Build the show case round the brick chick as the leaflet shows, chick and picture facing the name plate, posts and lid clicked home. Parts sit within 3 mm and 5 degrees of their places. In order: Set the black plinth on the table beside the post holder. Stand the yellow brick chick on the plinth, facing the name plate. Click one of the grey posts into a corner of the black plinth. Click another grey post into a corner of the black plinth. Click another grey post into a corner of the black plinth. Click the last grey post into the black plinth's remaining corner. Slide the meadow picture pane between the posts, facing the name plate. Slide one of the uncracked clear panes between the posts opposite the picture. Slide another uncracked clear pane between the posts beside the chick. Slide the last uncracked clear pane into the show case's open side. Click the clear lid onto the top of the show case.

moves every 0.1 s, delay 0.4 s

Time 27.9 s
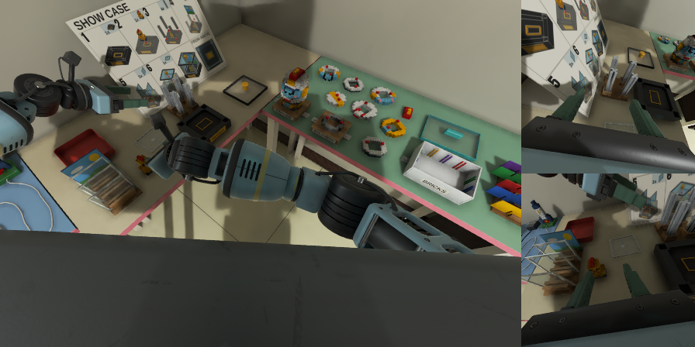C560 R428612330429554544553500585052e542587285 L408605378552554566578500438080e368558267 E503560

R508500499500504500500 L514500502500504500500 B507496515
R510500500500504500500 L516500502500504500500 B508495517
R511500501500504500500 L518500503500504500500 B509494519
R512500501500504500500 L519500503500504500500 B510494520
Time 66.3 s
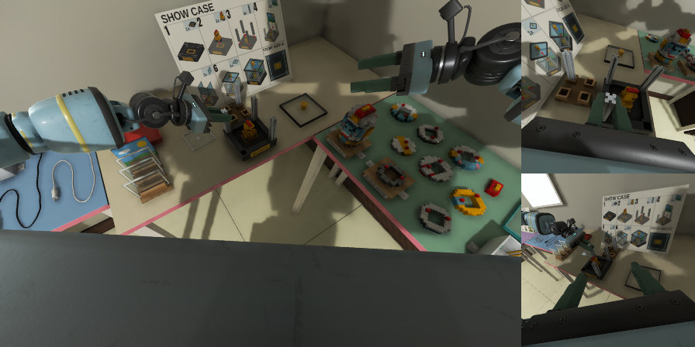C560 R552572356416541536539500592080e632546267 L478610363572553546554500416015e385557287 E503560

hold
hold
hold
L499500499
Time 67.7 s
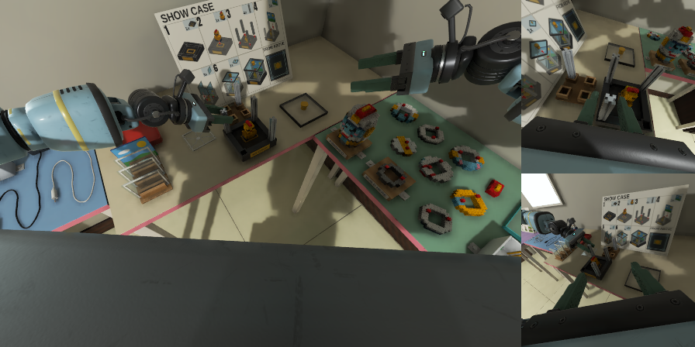C560 R552571356416541536539500592080e632546267 L478610363571555545554499416034e385556287 E503560

L503473526
L506489542500502500500
L507501549
L506507550500501500500
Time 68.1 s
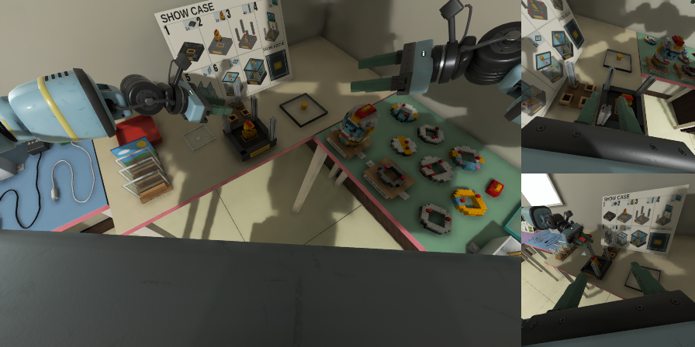C560 R552571356416541536539500592080e632546267 L478598365571555544553500415034e384551287 E503560

L505513544501501500500
L505516536501501501500
L503516524
L502511514
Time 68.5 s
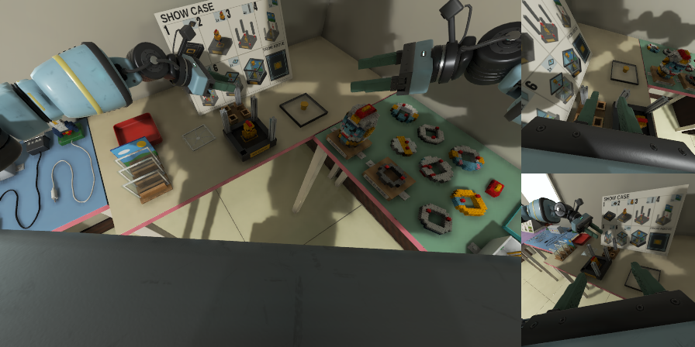C560 R552572356416541536539500592080e632546266 L480596384573555542551499414034e399557296 E503560

L500507507
L500502503500500500500
hold
L499500500
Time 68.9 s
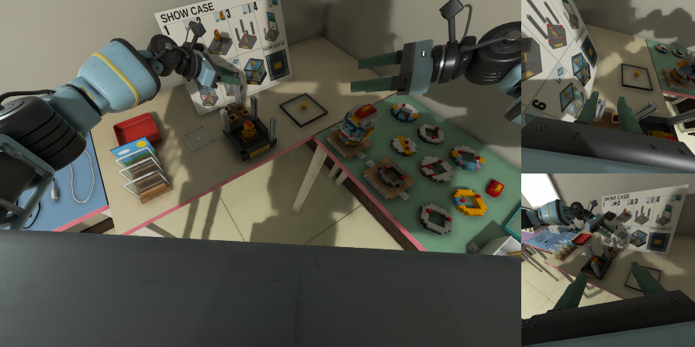C560 R552571356416541536539500592080e632546266 L482602396573555541549500413034e414562301 E503560

hold
hold
L500500500
hold
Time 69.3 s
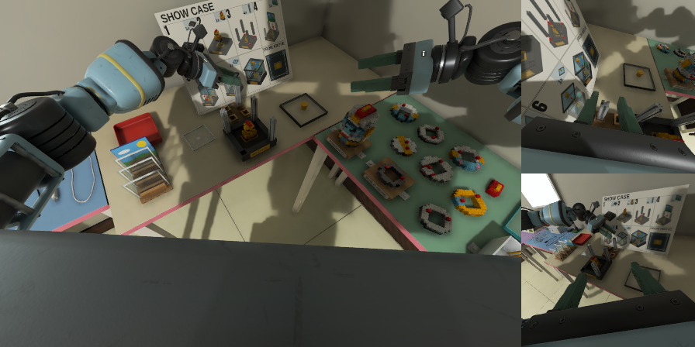C560 R552571356416541536539500592080e632546267 L482602396573555541549500413034e415562302 E503560

L501501501
L503507502500498500500
L506515503500497500500
L506520503500498500500
L504520503
L502518502500499500500
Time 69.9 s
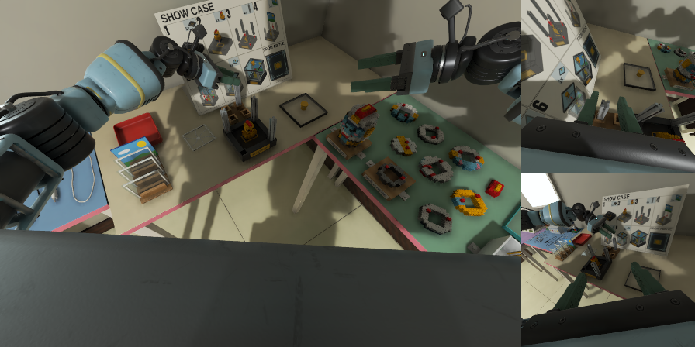C560 R552571356416541536539500592080e632546267 L482603397573555542550500413034e416562302 E503560

L501514500
L500507500
hold
hold
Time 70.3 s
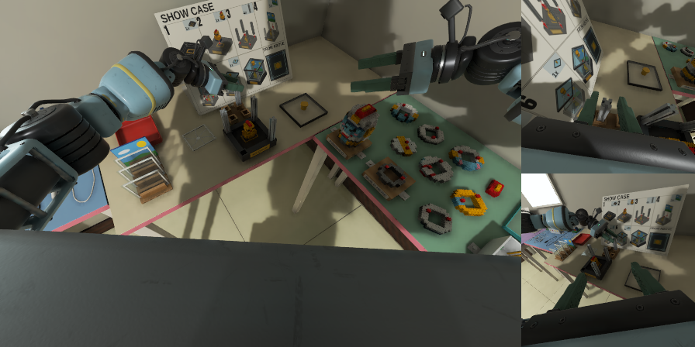C560 R552571356416541536539500592080e632546267 L485611398572554543552500415034e421566302 E503560

L500500500500500500466
hold
hold
hold
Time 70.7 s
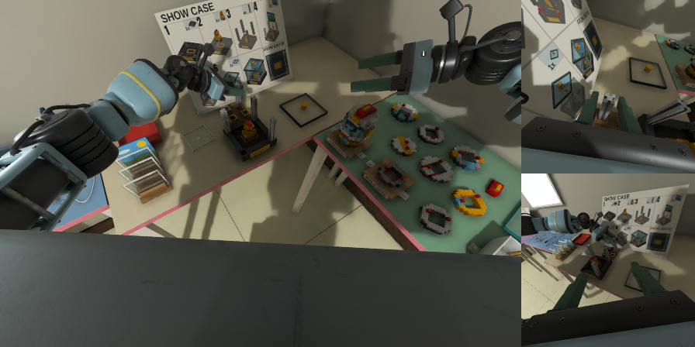C560 R552571356416541536539500592080e632546267 L485613398571554544552500415034e422567302 E503560

hold
hold
L500491500
L500480499
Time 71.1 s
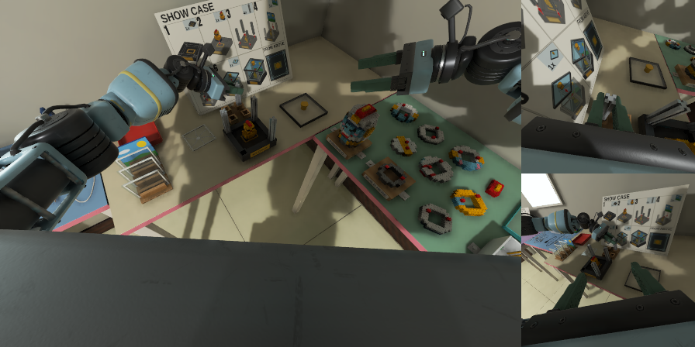C560 R552571356416541536539500592080e632546267 L485613398571554544552500415015e422567302 E503560

L501468493
L502463485e466476498
L503458478
L503457472
L505460466
L506469459500500499500
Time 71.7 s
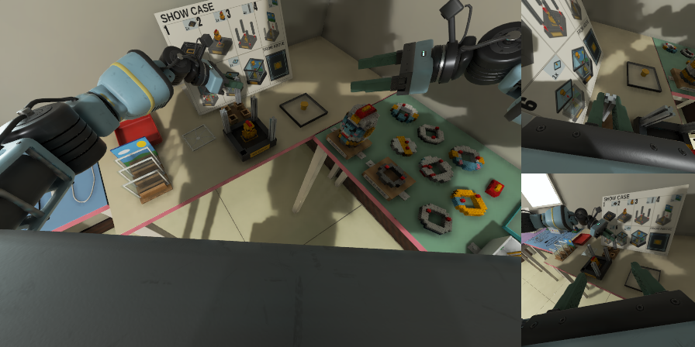C560 R552571356416541536539500592080e632546266 L485603396571555544553500415015e412560301 E503560

L507480453
L507491449
L508502448
L508512450
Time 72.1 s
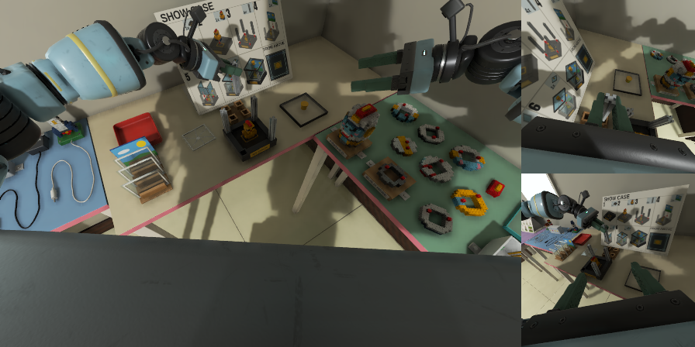C560 R552571356416541536539500592080e632546266 L486586383571555545553500415015e397546297 E503560

L507524454
L505533460
L504538467
L503536475e496531492
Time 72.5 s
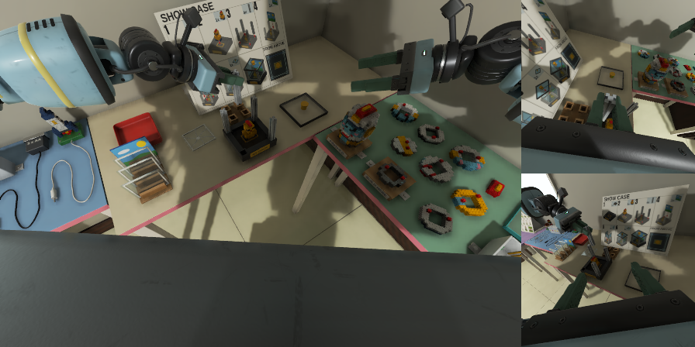C560 R552571356416541536539500592080e632546267 L489584361571555545553501415015e387539291 E503560

L502528483
L501518490
L501509495
hold
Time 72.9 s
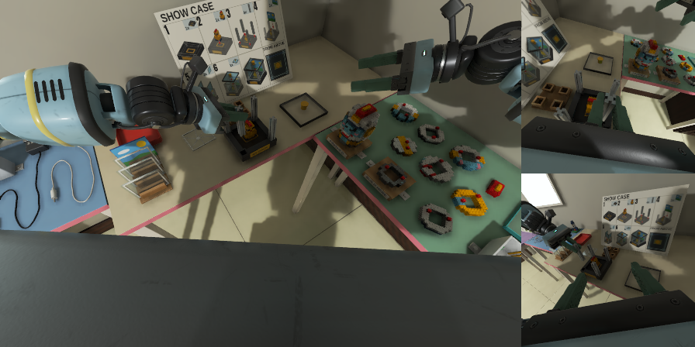C560 R552571356416541536539500592080e632545266 L491598345571554545553500415015e383552287 E503560

hold
L500500500
hold
hold
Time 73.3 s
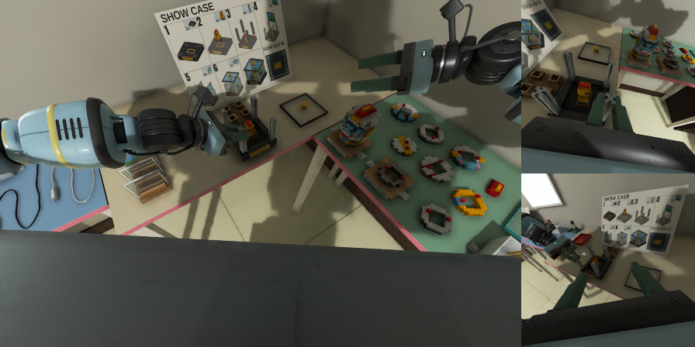C560 R552571356416541536539500592080e632546267 L492605341571554545554500416015e383557285 E503560

hold
L499501501499499500500
L498502502498499500500
L499505501
L500507500
L500510500
L499511500
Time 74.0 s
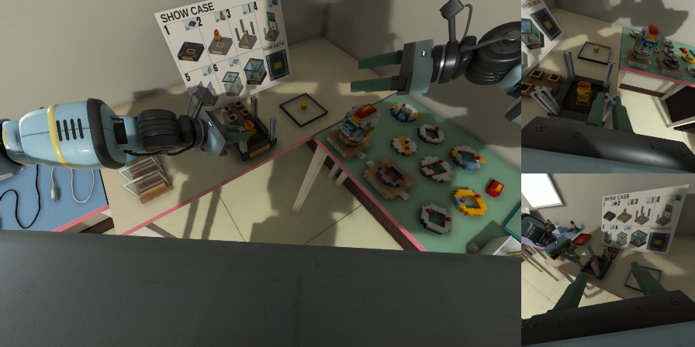C560 R552571356416541536539500592080e632546267 L491605341571555545554499416015e383557285 E503560

L499514500
L500514500
L500517500
L500521500
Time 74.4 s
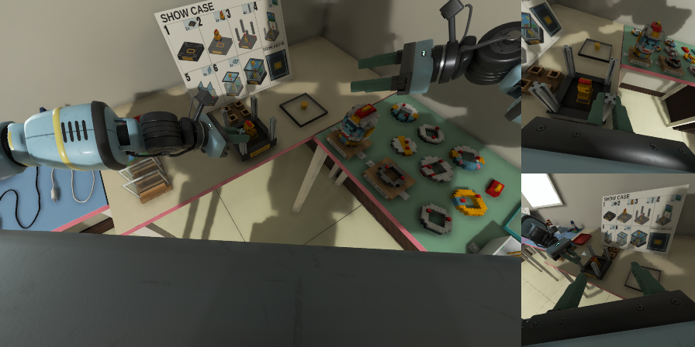C560 R552571356416541536539500592080e632546267 L491608341571555545554499416015e384559285 E503560

L499522500
L499520499
L499514500e503498504
L499507500
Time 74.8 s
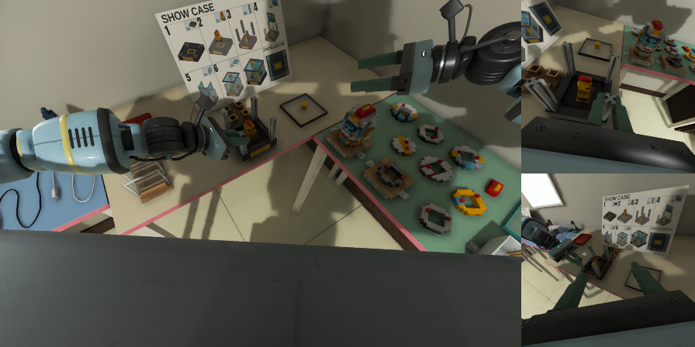C560 R552571356416541536539500592080e632546267 L491610342572553546554499416016e384562285 E503560

L499501499
L500497499
L500496500
hold
